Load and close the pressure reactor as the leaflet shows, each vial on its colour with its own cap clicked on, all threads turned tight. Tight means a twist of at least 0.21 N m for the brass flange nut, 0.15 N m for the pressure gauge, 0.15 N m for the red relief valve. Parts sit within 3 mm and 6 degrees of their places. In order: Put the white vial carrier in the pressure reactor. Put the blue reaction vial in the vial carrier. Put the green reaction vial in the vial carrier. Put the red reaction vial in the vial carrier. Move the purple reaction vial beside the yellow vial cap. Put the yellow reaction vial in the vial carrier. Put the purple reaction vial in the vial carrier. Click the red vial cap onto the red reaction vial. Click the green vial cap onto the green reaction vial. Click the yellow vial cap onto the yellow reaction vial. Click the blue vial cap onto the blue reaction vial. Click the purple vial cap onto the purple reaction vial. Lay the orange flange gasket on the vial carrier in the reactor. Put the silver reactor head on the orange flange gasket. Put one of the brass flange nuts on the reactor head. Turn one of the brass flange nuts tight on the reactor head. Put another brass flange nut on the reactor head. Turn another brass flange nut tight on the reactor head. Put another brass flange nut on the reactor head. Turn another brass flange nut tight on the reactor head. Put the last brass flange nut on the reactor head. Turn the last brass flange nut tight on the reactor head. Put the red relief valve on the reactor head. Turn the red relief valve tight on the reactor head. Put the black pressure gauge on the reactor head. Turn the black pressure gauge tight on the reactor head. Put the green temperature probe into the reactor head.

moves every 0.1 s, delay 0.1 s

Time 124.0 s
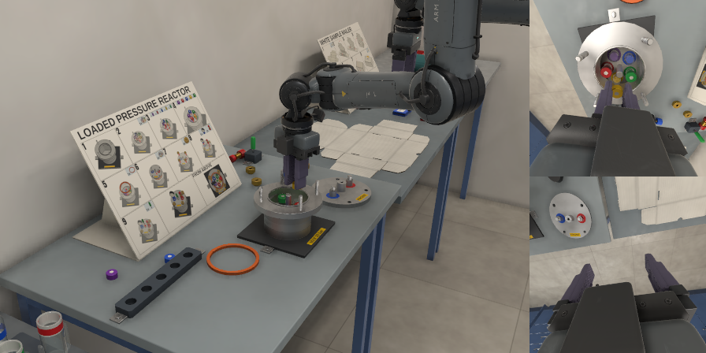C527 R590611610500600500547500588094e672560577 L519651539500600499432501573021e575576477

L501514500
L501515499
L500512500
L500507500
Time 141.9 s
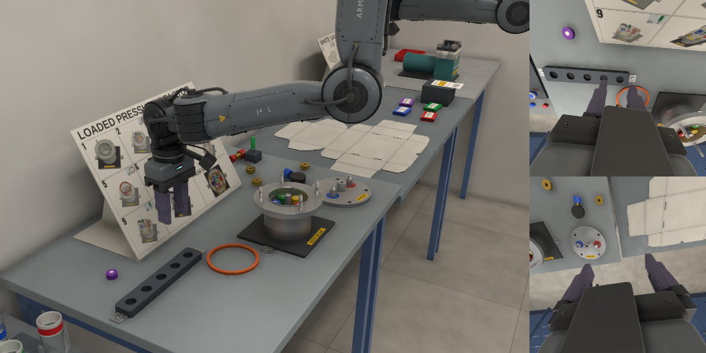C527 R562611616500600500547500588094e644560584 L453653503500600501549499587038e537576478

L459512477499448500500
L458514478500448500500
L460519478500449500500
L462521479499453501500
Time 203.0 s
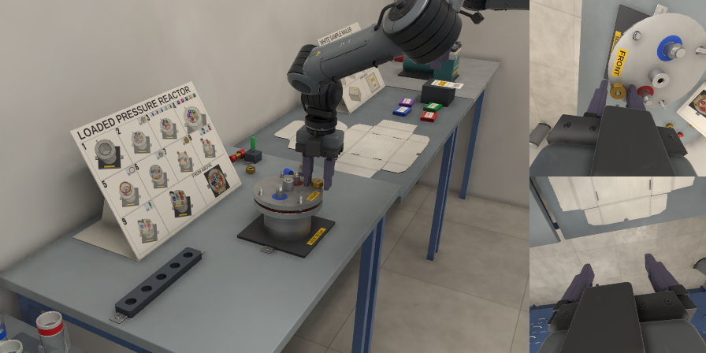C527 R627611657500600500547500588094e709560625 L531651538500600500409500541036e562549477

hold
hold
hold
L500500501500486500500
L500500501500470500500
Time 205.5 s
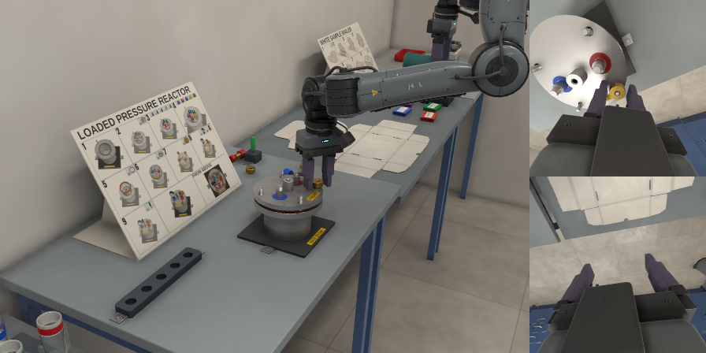C527 R627611657500600500547500588094e710560625 L531651538500600501593500538036e608575510

L500500501500446500500
L501500500500449500464
L500500500500463501500
L499500500500479501500
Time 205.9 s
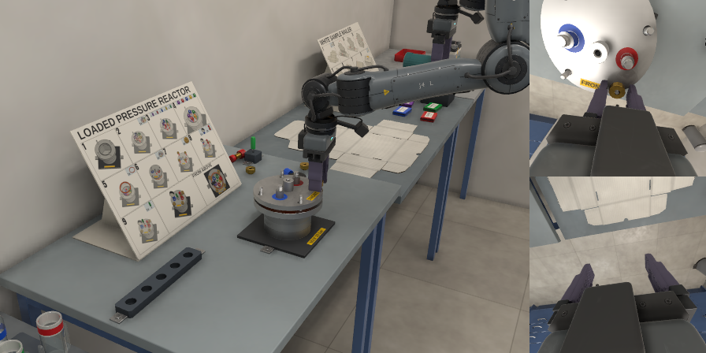C527 R627611657500600500547500588094e710560625 L532651538501600501528499596036e615575517

L499500500500490500500
hold
hold
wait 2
L500500500500514500500
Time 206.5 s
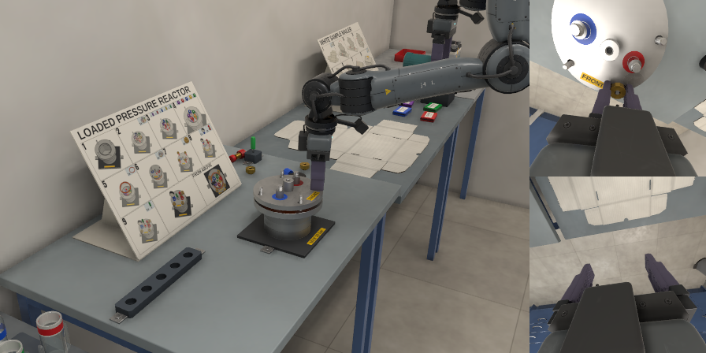C527 R627611657500600500547500588094e710560625 L531651538500600501515499599026e616575518

L500500500499529500500
L500500500499540500500
L500500500500548500500
L500500500500552500500
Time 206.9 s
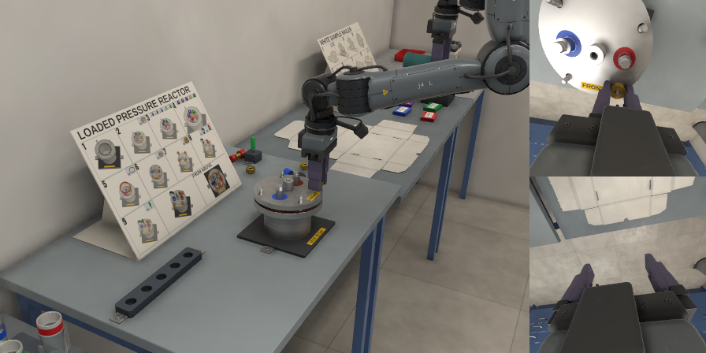C527 R627611657500600500547500588094e709560625 L531651538500600500551500586026e614575515

L499500500500552500500
L499500501500552500500
L500500501500552501500
L500500501500552501500
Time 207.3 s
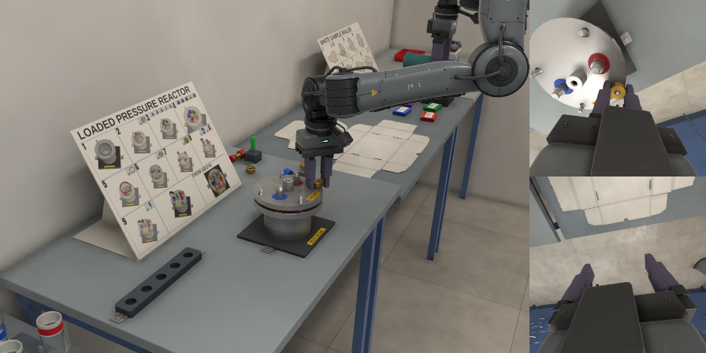C527 R627611657500600500547500588094e709560625 L531651538500600500595500532026e607575509

L500500501500552500500
L500500501500552500500e474491473
L500500501500552500500
L500500501500552500500
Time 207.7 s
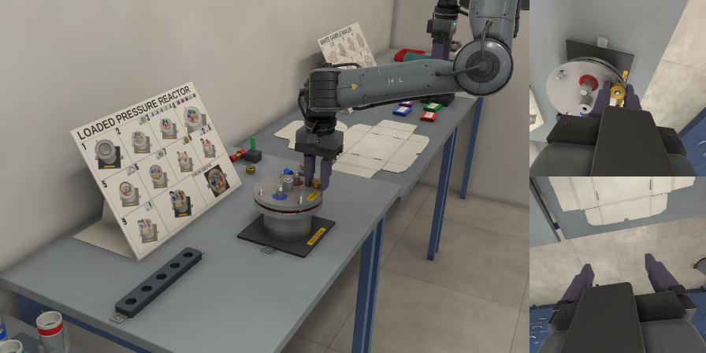C527 R627611657500600500547500588094e709560625 L531651538500600500583500445026e596571497

L500500501500552500500e475486477
L501500501500552500500
L501500501500552500500
L501500501500552500500e478486486
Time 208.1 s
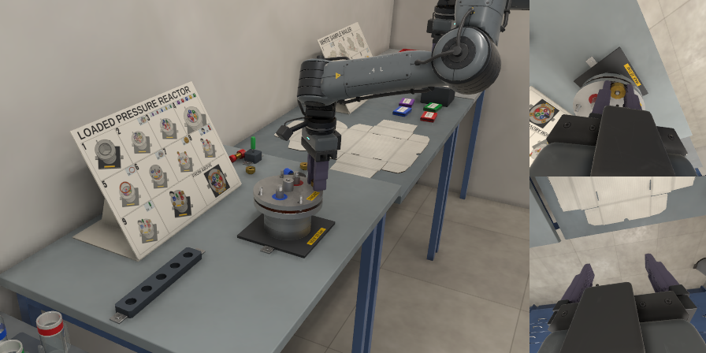C527 R627611657500600500547500588094e710560625 L531651538500600500517500402026e584565486

L501500501500552500500
L501500501500552500500
L501500500500549500500e482487492
L501500500500537500500
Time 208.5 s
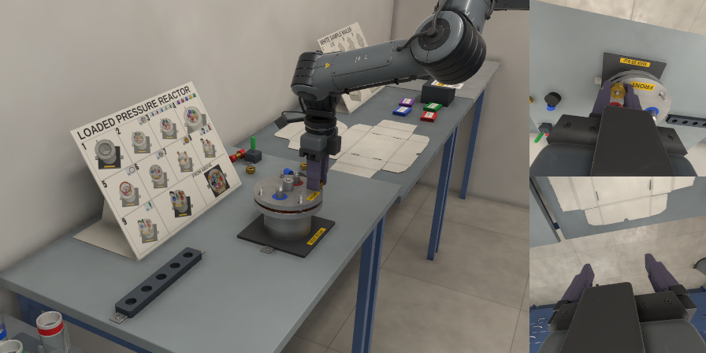C527 R627611657500600500547500588094e710560625 L531651539500600500441500419026e574558480

L501500500500522500500
L501500500500510500500
hold
hold
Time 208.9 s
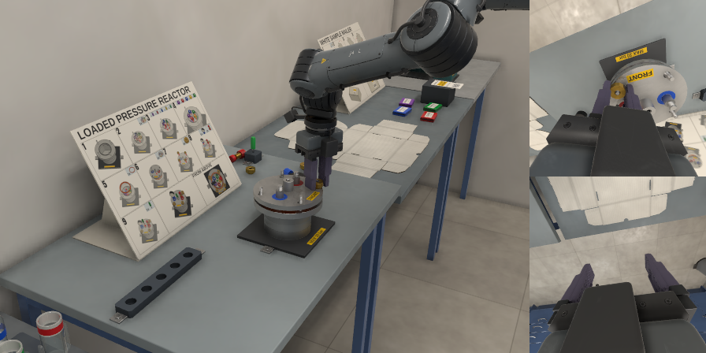C527 R627611657500600500547500588094e710560625 L531651539500600500415500448026e570555479

L501500500500506500500
L501500500500512500500
L501500500500511499500
L501500500500508499500
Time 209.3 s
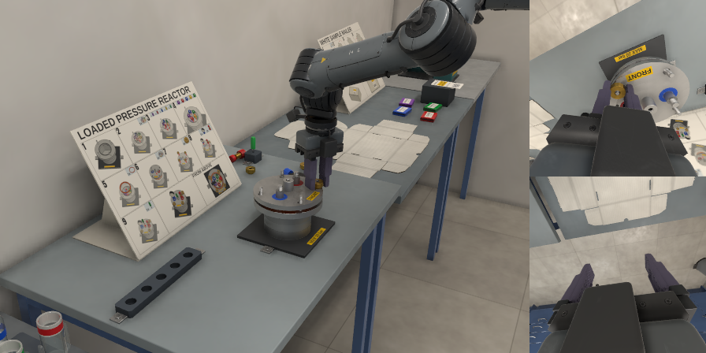C527 R627611657500600500547500588094e710560625 L531651539500600500410500456026e569555478

L501500500500505500500
hold
hold
L501500500500507500500
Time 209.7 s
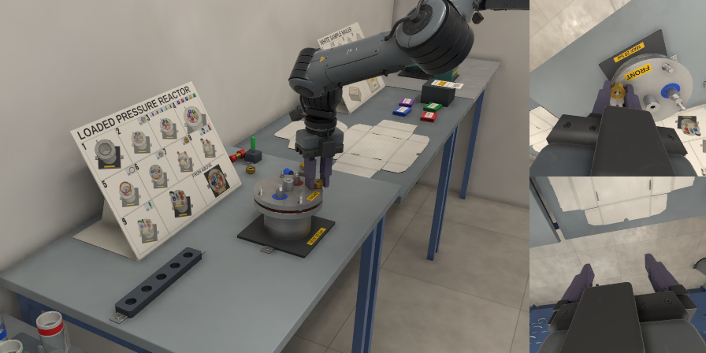C527 R627611657500600500547500588094e710560625 L531651539500600500407500463026e568554478

L501500500500513500500
L501500501500512500500
L501500501500509500500
hold
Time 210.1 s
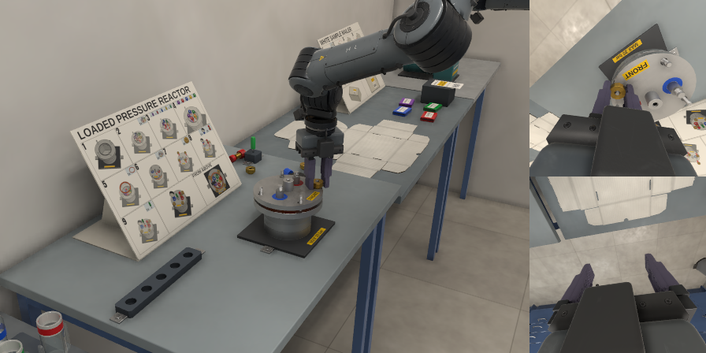C527 R627611657500600500547500588094e710560625 L531651538500600500403500475026e567553478

hold
L501500501500509500500
L501500501500518500500e497498500
L501500501500524499500
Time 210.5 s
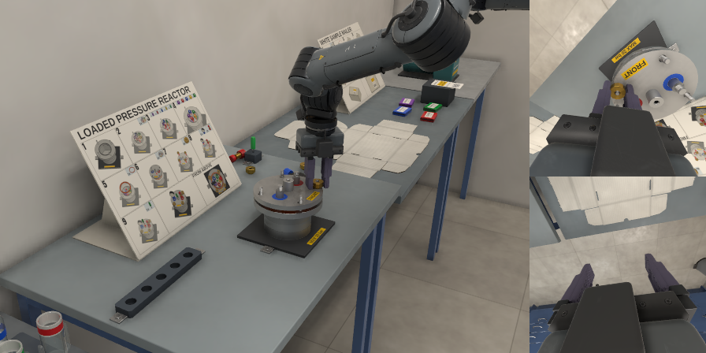C527 R627611657500600500547500588094e710560625 L531651538500600500401500484026e566552478

L501500501500527499510
L501500501500522500500
L501500500500513500500
L501500500500507500500
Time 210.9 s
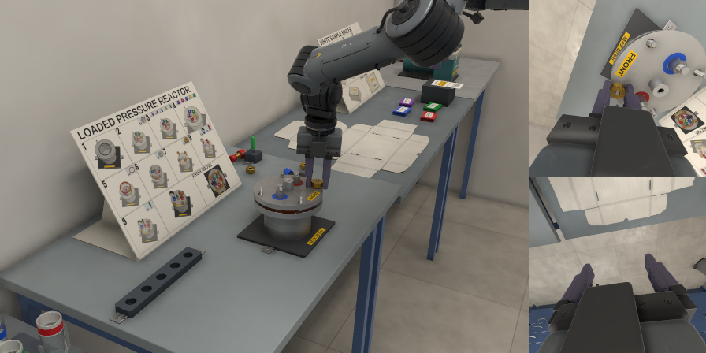C527 R627611657500600500547500588094e709560625 L531651539500600500402500517027e563551478

L501500500
hold
hold
hold
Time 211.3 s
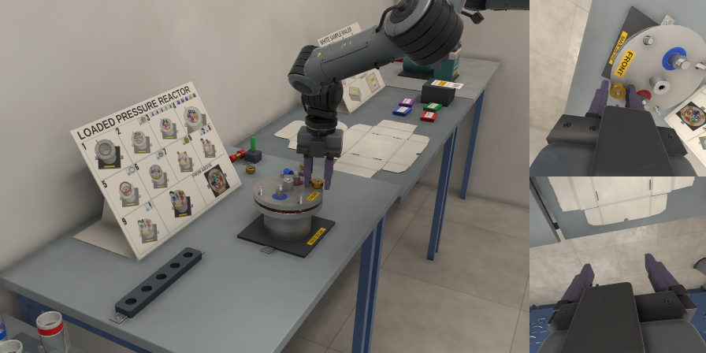C527 R627611657500600500547500588094e709560625 L531651539500600500403500523033e563550477

hold
hold
L500500500500491500500
L500500500500481500500
L500500500500468500500e511508502
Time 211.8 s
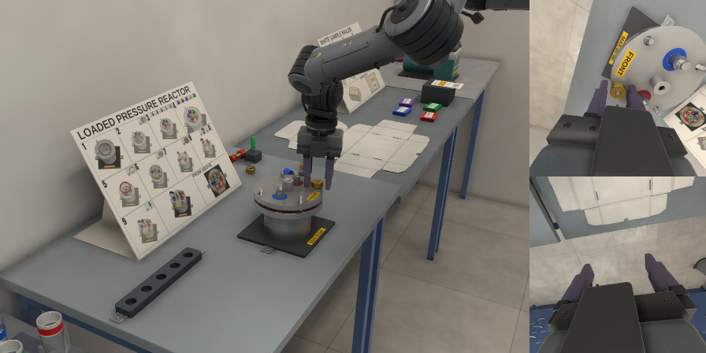C527 R627611657500600500547500588094e709560625 L531651539500600500402500521036e563550477

L500500500500457500500
L500500500500452500500
L500500500500450500500e517513505
L500500500500449500500
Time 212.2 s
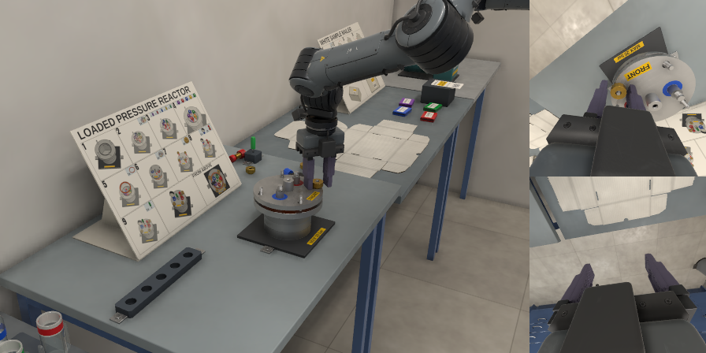C527 R627611657500600500547500588094e709560625 L531651539500600500409500459036e568554479

L501501500500449500500e520514508
L499500500500449500500
L500500500500450500500e521514511
L500500501500450500500
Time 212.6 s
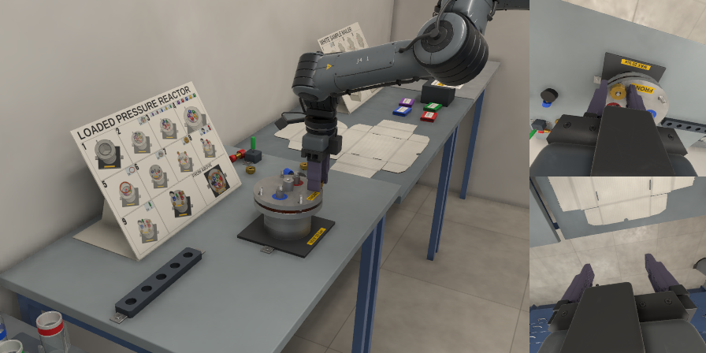C527 R627611657500600500547500588094e709560625 L531651539500600500465500406036e577560482

L501500501500450500500e524515516
L499500500500449500500
L500499500500449500500
L500492500499450500500e527515527
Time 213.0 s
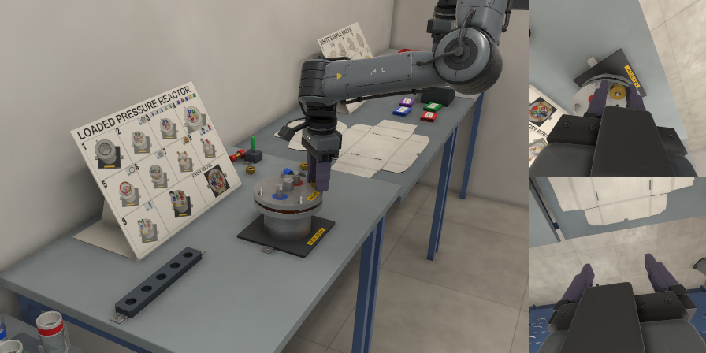C527 R627611657500600500547500588094e710560625 L531651539500600501541501409036e587567489

L500485501499451500500e528517536
L500482501500455500500e524515542
L499480500500460500500e521513552
L498482500499466500500e520510560
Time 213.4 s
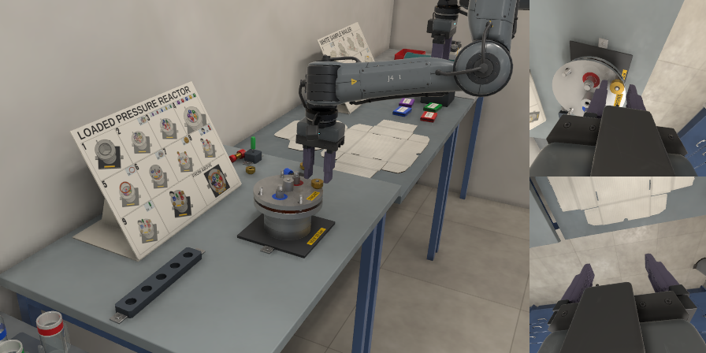C527 R627611657500600500547500588094e710560625 L531646539500600501589500454036e599574503

L500486501499474500500e519505553
L501491501499483500500e515501533
L500495500499493500500e507500512
Le501499501
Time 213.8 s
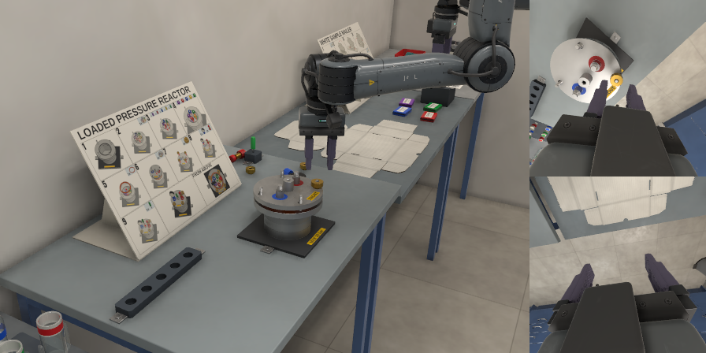C527 R627611657500600500547500588094e710560625 L532639539500600500600500502036e607576525

L499500500500500500500
hold
B503499500
B512498500
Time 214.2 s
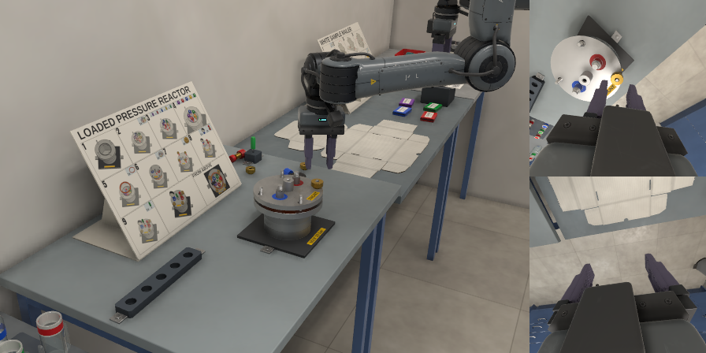C527 R627611657500600500547500588094e710560625 L531639538500600500600500503036e607576525

B525496500
B538494500
B548492500
B555491501
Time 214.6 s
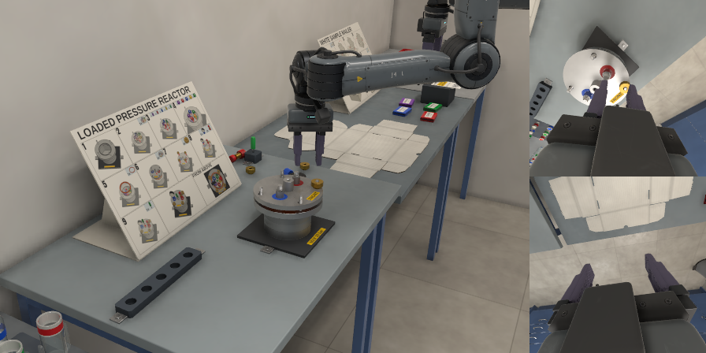C527 R619612663500600500547500588094e701560631 L524639544500600500600500503036e599576531

B559490501
B559490500
B554491500
B547492500
